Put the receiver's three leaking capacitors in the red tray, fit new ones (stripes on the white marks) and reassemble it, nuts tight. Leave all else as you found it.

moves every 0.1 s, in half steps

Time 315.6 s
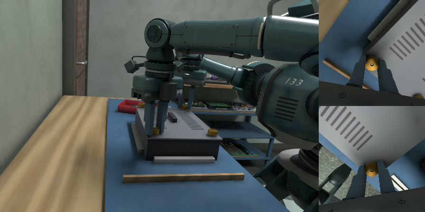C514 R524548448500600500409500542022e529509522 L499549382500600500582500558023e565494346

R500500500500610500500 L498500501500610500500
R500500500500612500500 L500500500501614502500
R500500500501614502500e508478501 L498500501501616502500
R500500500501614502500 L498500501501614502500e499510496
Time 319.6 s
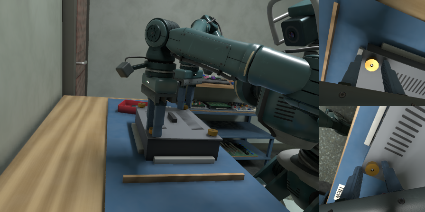C514 R524548448500600500441500419037e545477518 L499549382500600500460500591037e561509342

R500500500499408498500 L500500500500410500500
R500500500499408498500 L500500500500408500500
R500502500500408500500 L500502500500406500500
R502500499500408500500 L500500500501406502500
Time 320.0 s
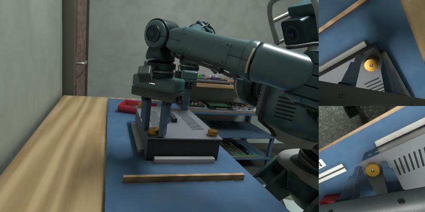C514 R524549448500600500506500400037e541482520 L499550382500600500410500545037e561508342

R500500500500428500500 L500500500501428502500
R500500500500466500500 L500500500500466500500
hold
hold
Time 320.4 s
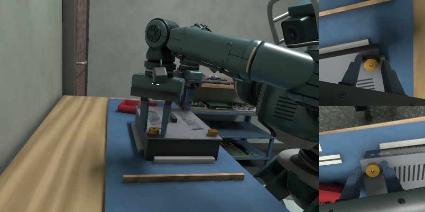C514 R525548448500600500530500405037e539485521 L499549382500600500402500522037e561507342

R500500500500500500463 L500500500500500500463
hold
hold
hold
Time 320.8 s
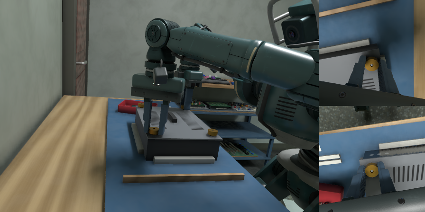C514 R525548448500600500530500405022e539485521 L499549382500600500402500522024e561507342

hold
hold
R500500503500522500500e509490499 L498500501500522500500
R500500503500562500500 L498500501500562500500
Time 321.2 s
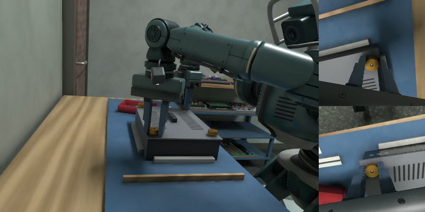C514 R525548448500600500521500402023e540484521 L499549382500600500405500532024e561507342

R498500501500594500500 L499500498500592500500e500502500
R497500502501608502500 L497500500500604500500
R495500503503608500500e522466487 L498500501500602500500
R498500504503608500500 L500500500500604500500
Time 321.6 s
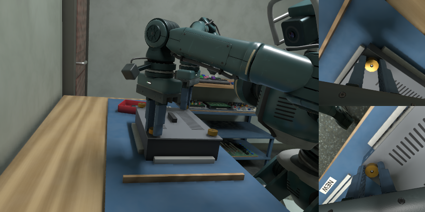C514 R525548448500600500449500414023e544479519 L498550382500600500451500587024e561508342

R498500504501606502500 L501500502500604500500
R499500506501604502500 L503500500500604500500
R501500504502584499500 L502500499500584500500
R500500503502546499500 L500500500500542500500
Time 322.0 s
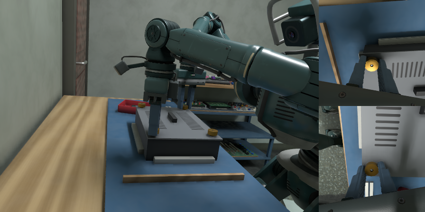C514 R524548448500600499409500460024e548473516 L499550382500600500511500599023e560510342

hold
R501500502
hold
R501500502500516500500
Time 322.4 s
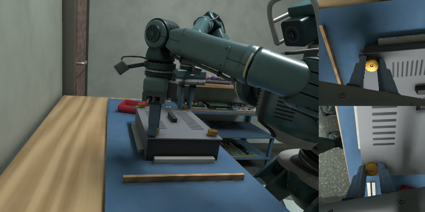C514 R524548448500600499407500463023e548473516 L499550382500600500513500599022e560510342

R501500502500542500500
R501500502502544499500
R500500500502526499500
hold
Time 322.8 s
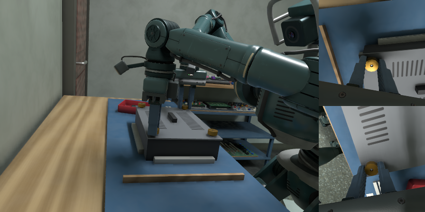C514 R524548448500600500401500483023e550471515 L499550382500600500513500599022e560510342

hold
R500500500500506500515 L502500499500504500516
hold
hold
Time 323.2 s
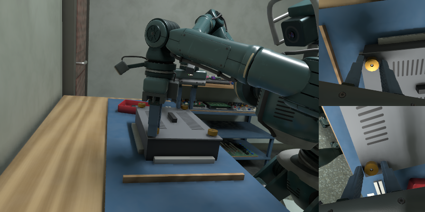C514 R524548448500600500401500485038e550471515 L499550382500600500514500599035e560510342

hold
L500500500500500500500
hold
hold
R500480500500498500500 L500480500500498500500
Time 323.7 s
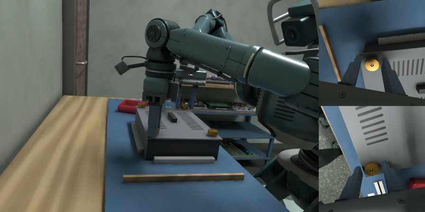C514 R524548448500600500401500486038e550471515 L499549382500600500514500599038e560510342

R501458502500492500500 L499458498500490500500
R504438512500464500500 L506436491500464500500
R506428523500436500500e515500536 L516428481500438500500e520448501
R512428538500426500500 L527430469500426500500e534436489
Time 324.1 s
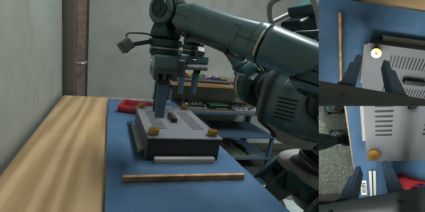C514 R526534452500600500411500454038e553470520 L501535379500600500482500598038e562503342

R515436548500422500500 L535436460500422500500e543436482
R512452545500422500500 L532454465499422498500e539456482
R509468533502428499500 L521468475499428498500
R504484517502454499500 L511484485500454500500
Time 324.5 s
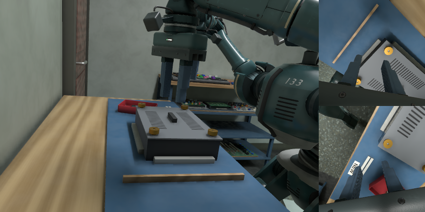C514 R528525461500600500447500415038e555474530 L507526373500600500434500575038e570493339

L504496495500484500500
R500500500500498500500
L498500501500500500500
L500500500
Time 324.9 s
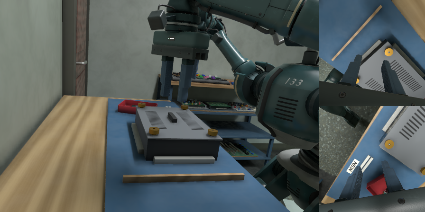C514 R528525461500600500450500414038e554475531 L507526373500600500431500573038e571493339

hold
hold
hold
hold
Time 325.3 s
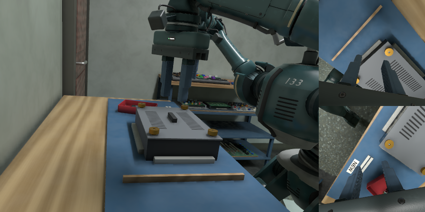C514 R528525461500600500450500414038e554475531 L507526373500600500431500573038e571493338

hold
hold
hold
hold
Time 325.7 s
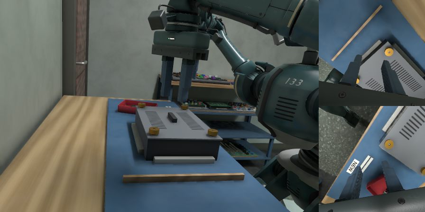C514 R528525461500600500450500414038e555475531 L507526373500600500431500573038e571493338

done
